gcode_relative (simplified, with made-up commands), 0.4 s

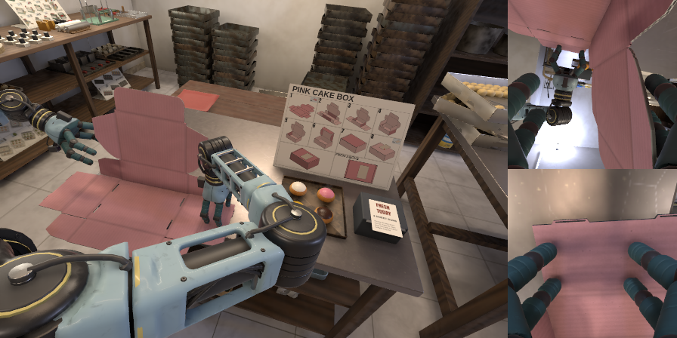R 476 -236 867, 0 0 -100, -100 -2 0, 60, tips 19 -38 131, 19 38 131, -19 38 131, -19 -38 131. L 493 128 993, 12 -88 -47, 96 22 -16, 90, tips 19 53 131, 19 -53 131, -19 -53 131, -19 53 131. Base. Camera 44 -417 1447, 74 15 -66, 26 -96 8

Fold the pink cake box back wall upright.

T1 G91 G1 X0.0 Y0.0 Z0.0 A0.0 B0.0 C0.0 S57.4
T1 M100 (index) 0.0 -1.0 0.0
T2 G91 G1 X-26.3 Y6.6 Z-8.5 A4.8 B-11.3 C-9.8 S89.9
